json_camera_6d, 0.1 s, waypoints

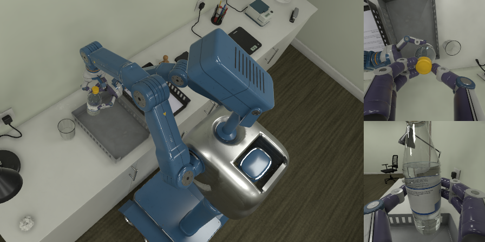R -408 -92 1462, -67 55 -49, -70 -70 17, 54, tips 0 -36 145, 12 34 146, -12 35 146. L -378 -142 1352, -21 47 86, -81 41 -42, 21, tips 0 20 145, 12 -20 146, -12 -16 146. Camera 1501, 23 -48 -85
{"right": {"position": [-0.408, -0.092, 1.462], "rotation": [0.251, -0.456, -0.854, -0.696, -0.698, 0.168], "gripper": 0.054, "thumb": [0.000, -0.036, 0.145], "index": [0.012, 0.034, 0.146], "middle": [-0.012, 0.035, 0.146]}, "left": {"position": [-0.378, -0.142, 1.352], "rotation": [0.548, 0.783, -0.295, -0.811, 0.410, -0.418], "gripper": 0.021, "thumb": [0.000, 0.020, 0.145], "index": [0.012, -0.020, 0.146], "middle": [-0.012, -0.016, 0.146]}}

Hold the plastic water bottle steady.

{"right": {"position": [-0.405, -0.089, 1.464], "rotation": [0.228, -0.470, -0.853, -0.711, -0.679, 0.184], "gripper": 0.040, "thumb": [0.000, -0.009, 0.137], "index": [0.012, 0.014, 0.141], "middle": [-0.012, 0.014, 0.141]}, "left": {"position": [-0.378, -0.142, 1.352], "rotation": [0.459, 0.820, -0.342, -0.865, 0.323, -0.384], "gripper": 0.006, "thumb": [0.000, -0.004, 0.135], "index": [0.012, 0.001, 0.138], "middle": [-0.012, 0.000, 0.139]}}
